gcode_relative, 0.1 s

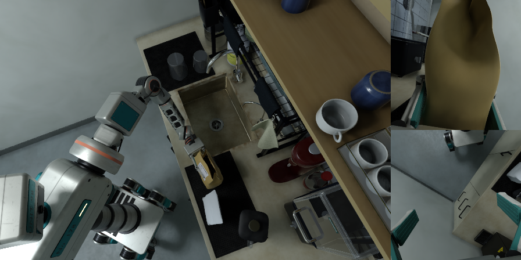R 441 -189 1484, 0 1 -100, 0 100 1, 144. L 458 440 1012, 82 -55 17, -56 -83 0, 62. Camera 603 249 2186, -24 29 -93, 90 42 -10

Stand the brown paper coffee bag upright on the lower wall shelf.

T1 G91 G1 X0.0 Y0.0 Z0.0 A0.0 B0.0 C0.0 S144.0
T2 G91 G1 X1.2 Y-0.2 Z12.3 A0.0 B0.0 C1.1 S51.9
